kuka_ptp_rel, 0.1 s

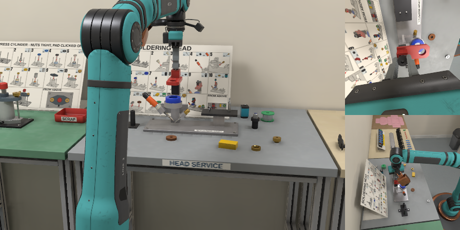R joints -15 6 81 0 93 -104, 695 169 222, 0 -1 -100, -88 -48 0, 23. Camera -568 -568 468, 82 49 -28, 51 -86 0

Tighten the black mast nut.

PTP_REL {A1 0.01, A2 0.02, A3 -0.02, A4 0.03, A5 0.05, A6 12.24}
GRIP(0.2)
